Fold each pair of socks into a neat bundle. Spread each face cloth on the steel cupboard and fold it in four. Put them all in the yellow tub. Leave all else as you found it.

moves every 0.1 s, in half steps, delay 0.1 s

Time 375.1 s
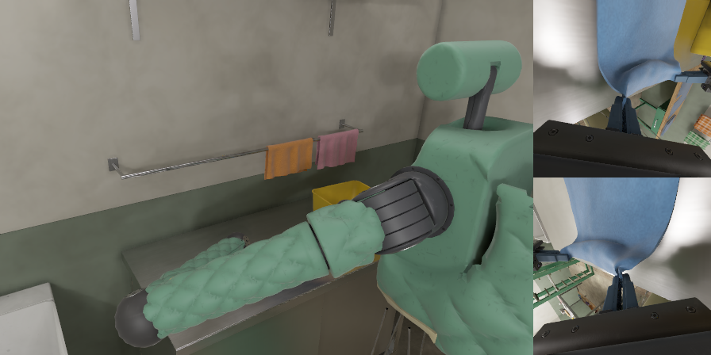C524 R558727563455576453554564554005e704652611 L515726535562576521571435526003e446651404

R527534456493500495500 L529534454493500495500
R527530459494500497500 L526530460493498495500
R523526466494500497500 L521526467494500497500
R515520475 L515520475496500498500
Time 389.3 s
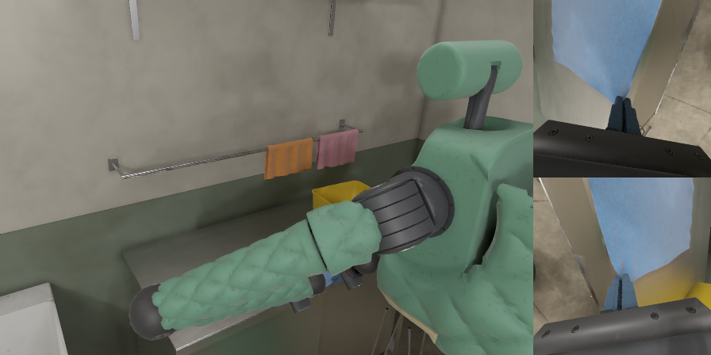C524 R570739553466579552457438566003e669661613 L521738523466579551543561434002e448658416

R497482508499500499500 L497482508499502499500e489478521
R494472514497500497500 L494472514497502497500e486470524
R491464519494500497500 L491466519496500496500e486468524
R489462521493500495500 L489464524494500497500
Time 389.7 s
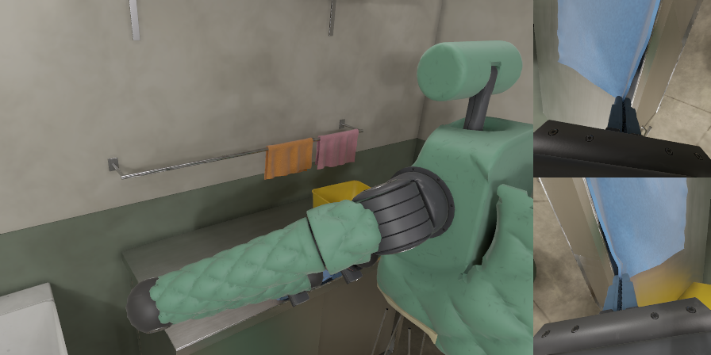C524 R568734556467580551457440567003e670658615 L519734525468580550543560432002e446655418

R489462524492500494500 L489462526492500494500
R488464525489500491500 L489464526488500492500
R486466526488500492500e498450521 L488464528488500492500
R486468526488500492500 L486468529488500492500
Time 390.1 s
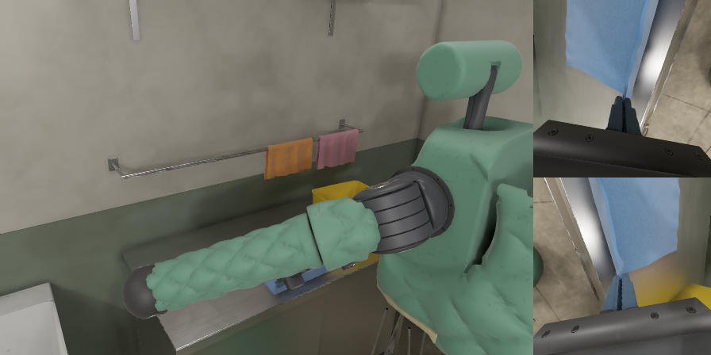C524 R565724562472585544453448572003e671648619 L516724532472585544546552428002e443647423

R486470529488500492500 L485470531488500492500
R485470531486500491500 L483470532486500491500
R485474531483500488500 L483474532482500489500
R485476531479500486500 L483474532479500489500e492462551
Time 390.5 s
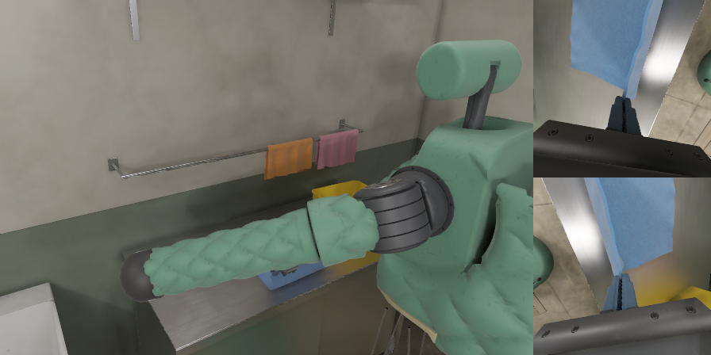C524 R562719568477590537451457575003e672642622 L512719538477590537549543424002e442642427

R483476532478500488500 L485476533478500488500e494462552
R485478531479500486500 L485478533478500485500
R483478532478500485500 L483478535478500485500
R483482532478500485500 L482480533476500486500
